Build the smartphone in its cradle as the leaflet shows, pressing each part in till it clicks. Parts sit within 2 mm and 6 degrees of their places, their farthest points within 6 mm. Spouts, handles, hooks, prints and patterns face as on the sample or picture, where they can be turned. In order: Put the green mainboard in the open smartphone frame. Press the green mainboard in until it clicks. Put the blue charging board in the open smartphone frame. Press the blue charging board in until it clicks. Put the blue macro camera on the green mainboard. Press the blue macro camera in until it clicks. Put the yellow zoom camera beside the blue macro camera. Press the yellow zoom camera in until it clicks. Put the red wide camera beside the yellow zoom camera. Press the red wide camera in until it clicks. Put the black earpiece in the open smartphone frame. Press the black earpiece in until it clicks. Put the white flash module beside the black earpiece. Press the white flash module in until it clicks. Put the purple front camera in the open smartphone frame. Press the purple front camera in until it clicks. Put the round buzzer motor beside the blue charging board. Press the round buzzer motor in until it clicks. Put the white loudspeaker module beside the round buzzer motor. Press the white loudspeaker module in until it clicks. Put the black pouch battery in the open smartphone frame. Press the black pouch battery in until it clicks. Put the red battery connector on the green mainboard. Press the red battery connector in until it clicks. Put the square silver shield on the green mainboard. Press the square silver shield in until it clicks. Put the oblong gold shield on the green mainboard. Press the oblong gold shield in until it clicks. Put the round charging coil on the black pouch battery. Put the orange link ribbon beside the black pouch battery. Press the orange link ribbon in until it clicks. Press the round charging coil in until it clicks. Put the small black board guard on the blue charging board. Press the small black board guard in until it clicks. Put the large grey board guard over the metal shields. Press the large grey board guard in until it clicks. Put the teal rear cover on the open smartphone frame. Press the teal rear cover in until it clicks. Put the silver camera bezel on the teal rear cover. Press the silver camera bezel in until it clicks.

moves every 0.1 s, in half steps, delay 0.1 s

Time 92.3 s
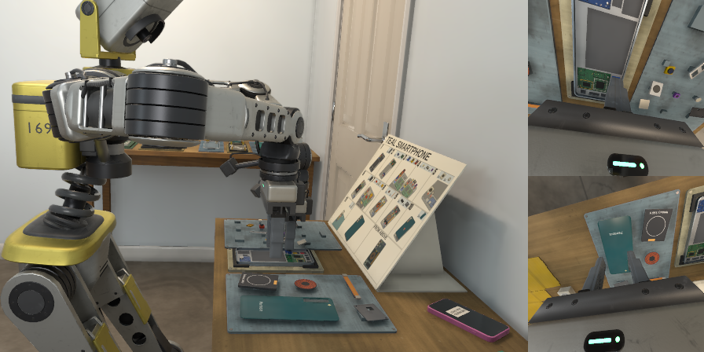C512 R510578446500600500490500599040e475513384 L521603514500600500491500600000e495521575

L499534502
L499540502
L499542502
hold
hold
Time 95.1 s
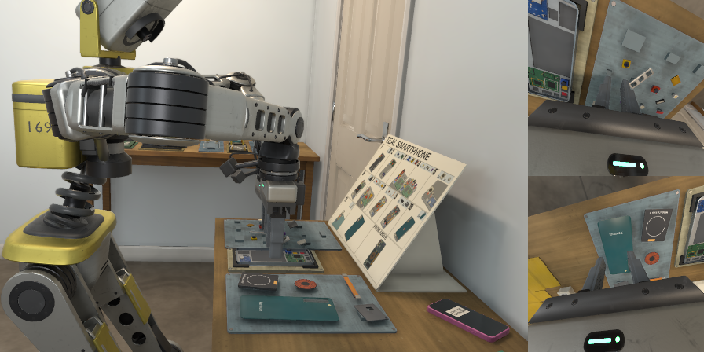C512 R510578446500600500490500599040e475513384 L507599536500600500478500597018e483516598

L472520504500490500500
L488522501500494502500
L496514501
L498506500500498500500
hold
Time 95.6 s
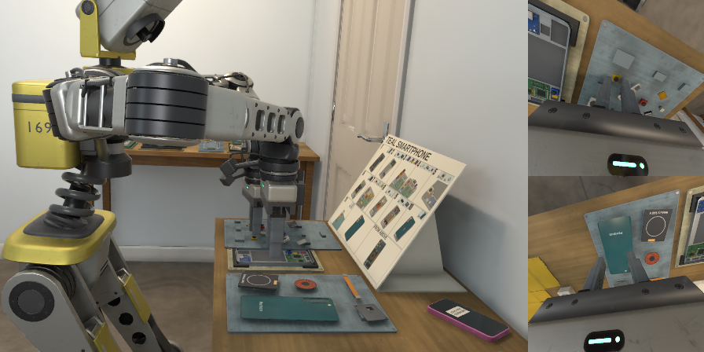C512 R510578446500600500490500599040e475513384 L501602537500600500472500596018e482517599

L500502500
hold
hold
hold
L500506500
L500510500
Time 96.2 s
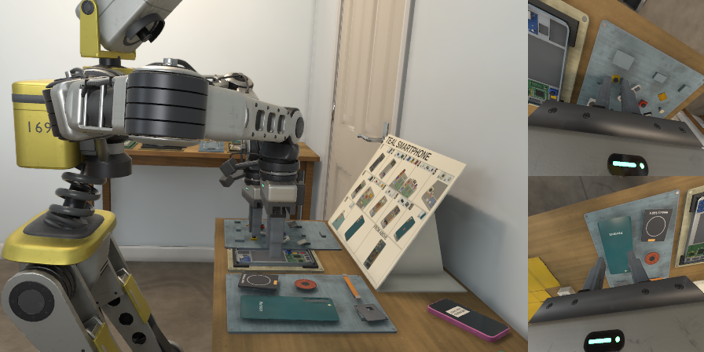C512 R510578446500600500490500599040e475513384 L500603537500600500471500596018e482517599

L500512500
L502510500
hold
hold
hold
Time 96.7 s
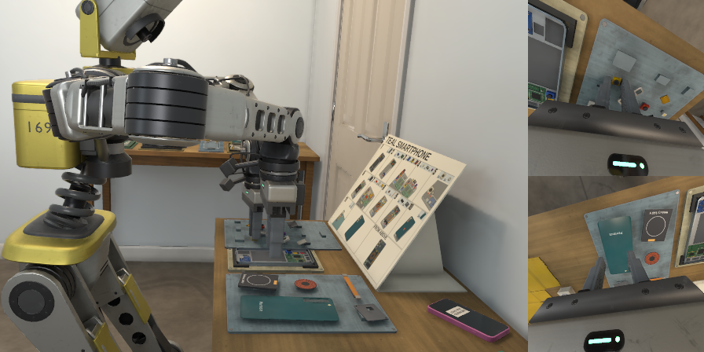C512 R510578446500600500490500599040e475513384 L501605537500600500471500596018e483518599

L498500500500498500497
L500500500500498500496
L500500500
L500500500500502500497
hold
L500500500500500500497
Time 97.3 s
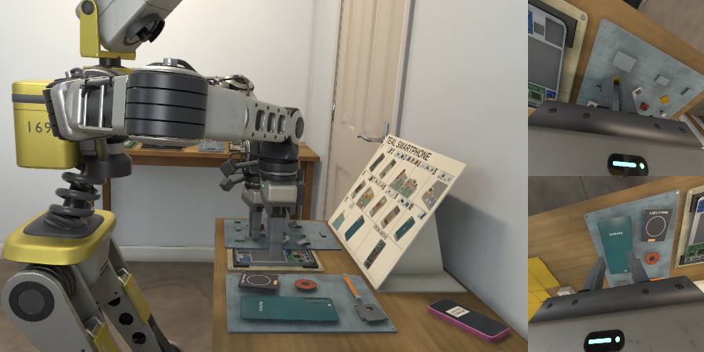C512 R510578446500600500490500599040e475513384 L501605537500600500471500596011e482518599

hold
hold
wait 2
L501490498500500500496
L509476494500502500500
L524468480500506500500
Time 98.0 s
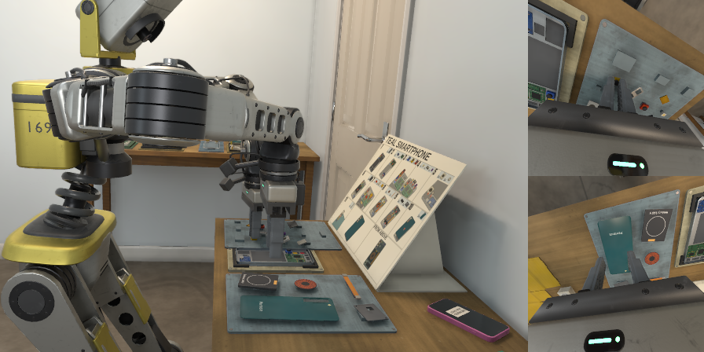C512 R510578446500600500490500599040e475513384 L501604537500600500470500596008e482518599

L543466463500508500509
L563474444500512500500
L575486433500516500500
L573500434500516500500
L563510442500516500500
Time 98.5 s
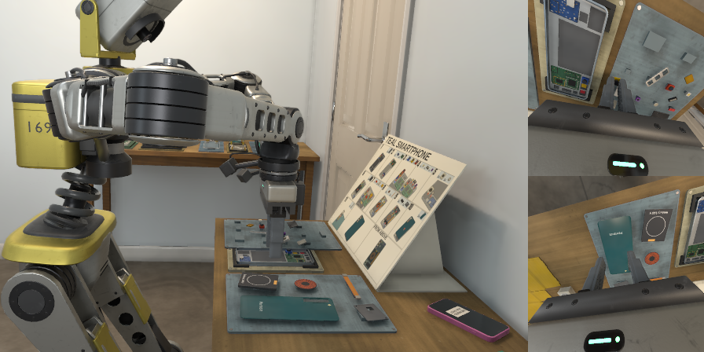C512 R510578446500600500490500599040e475513384 L514597525499600500480500598008e490516587

L548518458500514498500
L532522472500510498500
L519518485500506498500
L507514494
L502508500
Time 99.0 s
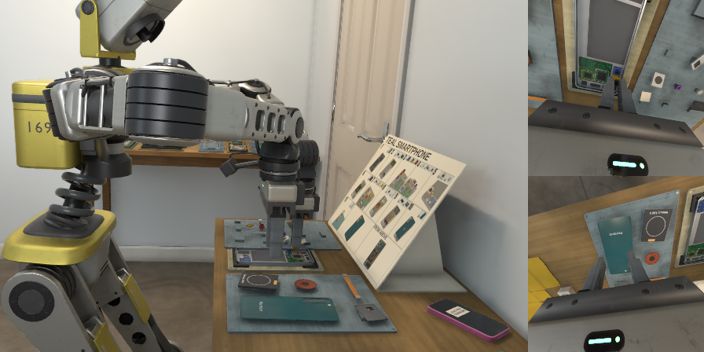C512 R510578446500600500490500599040e475513384 L525601514500600500491500600008e495521574

hold
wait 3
L500502500
L500502500500502498500
L500504500
L500504500
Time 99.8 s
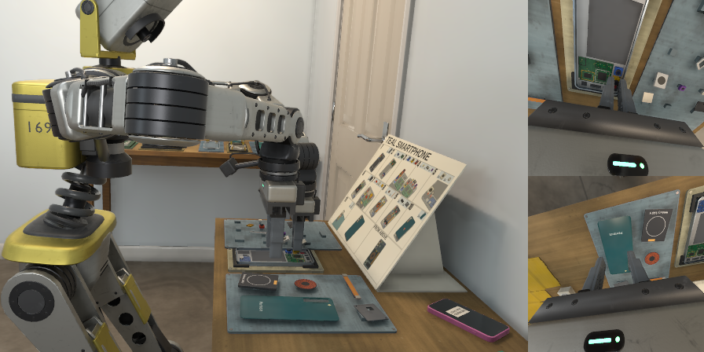C512 R510578446500600500490500599040e475513384 L526603514501600500492500600008e495521574

hold
hold
hold
L498500500500500500510
L498500500500500500504
L500496500
